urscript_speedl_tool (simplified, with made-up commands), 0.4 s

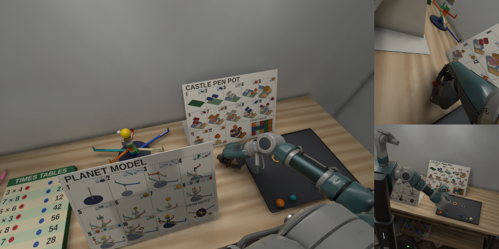R 174 699 357, -2 100 -6, -91 1 42, 10, tips 17 29 107, 17 65 108, 7 43 74, -10 40 66, -21 39 59. Base. Head -24 50. Camera 706, 0 77 64, 100 0 0

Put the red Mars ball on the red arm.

speedl(in_tool([0.005, -0.001, -0.001, -0.08, 0.43, 0.44]), a=5)
rq_move(228)
set_thumb([0.000, 0.000, 0.000])
set_index([0.000, 0.000, 0.000])
set_middle([0.000, 0.000, 0.000])
set_ring([0.000, 0.000, 0.000])
set_little([0.000, 0.000, 0.000])
set_base([0.000, 0.000, 0.000])
set_head([0.00, 0.00])
